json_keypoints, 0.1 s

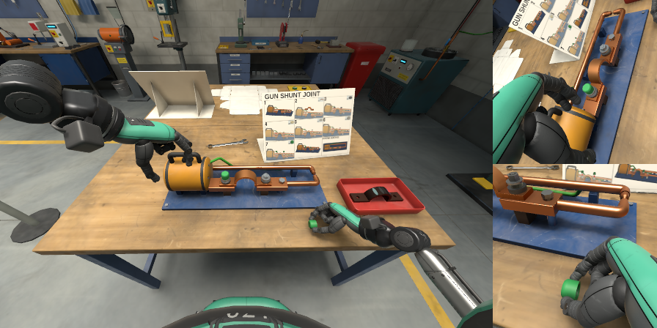R 343 -218 15, -1 62 -79, 100 1 -1, 11, tips 14 30 124, 15 66 125, 6 45 62, -10 43 56, -22 42 50. L 365 171 251, -1 0 -100, -72 70 0, 60, tips 15 -9 124, 24 -84 126, 6 -84 125, -10 -40 66, -21 -39 60. Base. Head 0 42. Camera 103 0 522, 71 0 -70, 0 -100 0
{"right": {"points": [344.3, -291.4, 109.7, 327.9, -217.7, 15.2, 358.9, -217.5, 15.1], "thumb": [14.5, 29.6, 123.9], "index": [14.9, 66.2, 124.8], "middle": [6.4, 45.1, 62.4], "ring": [-10.0, 43.3, 55.7], "little": [-21.9, 41.7, 50.4]}, "left": {"points": [366.0, 171.8, 370.9, 336.1, 199.3, 251.0, 393.7, 143.2, 250.8], "thumb": [14.6, -8.6, 124.2], "index": [24.2, -84.3, 125.6], "middle": [6.1, -84.0, 125.3], "ring": [-10.2, -40.2, 66.3], "little": [-21.4, -38.9, 59.6]}, "base": [0.0, 0.0, 0.000], "head": [0.001, 0.734]}

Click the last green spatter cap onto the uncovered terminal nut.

{"right": {"points": [344.4, -290.7, 100.7, 333.5, -217.1, 6.0, 353.5, -217.0, 5.9], "thumb": [15.3, 39.7, 121.1], "index": [16.3, 55.4, 122.0], "middle": [6.4, 45.1, 62.3], "ring": [-10.1, 43.5, 55.6], "little": [-21.5, 41.7, 50.3]}, "left": {"points": [365.9, 172.0, 370.9, 336.0, 199.6, 251.0, 393.7, 143.4, 250.8], "thumb": [14.7, -8.8, 124.2], "index": [24.2, -84.4, 125.6], "middle": [6.3, -83.9, 125.2], "ring": [-10.3, -40.5, 66.0], "little": [-21.4, -39.3, 59.2]}, "base": [0.0, 0.1, 0.000]}
